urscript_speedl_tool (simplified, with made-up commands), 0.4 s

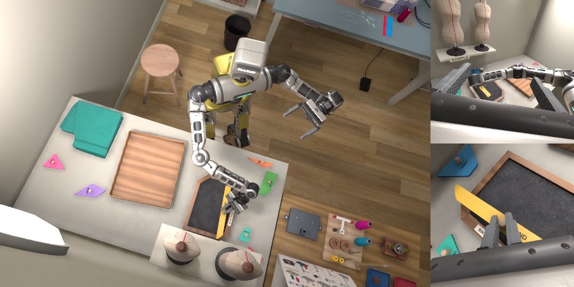R 208 1562 200, -54 76 -36, -56 0 83, 13. L 458 1147 509, -83 17 -52, -52 6 85, 110. Base. Camera 1648, 10 94 34, 99 -10 0

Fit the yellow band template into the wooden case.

right: speedl(in_tool([-0.100, 0.005, 0.023, -0.09, -0.01, 0.13]), a=5)
right: rq_move(255)
left: speedl(in_tool([0.000, 0.000, 0.000, 0.00, 0.00, 0.00]), a=5)
left: rq_move(0)
set_base([0.000, 0.000, 0.000])
